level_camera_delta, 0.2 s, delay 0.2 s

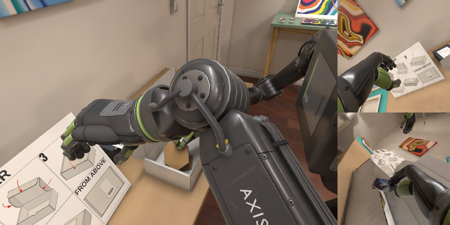R 13 532 529, -66 70 -27, -48 -67 -56, 2, tips 14 39 125, 24 55 126, 6 56 125, -10 42 56, -22 42 51. L -121 261 255, -36 93 13, 87 38 -31, 40, tips 15 -19 124, 21 -74 125, 4 -75 126, -12 -75 122, -28 -77 109. Base. Camera 614, -3 60 80, 100 5 0

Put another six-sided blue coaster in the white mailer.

R500503500500500500510t500495500i500506500m500506500r500500500l500500500 L500500500500500500501t500500500i500500500m500500500r500500500l500500500 B500500500
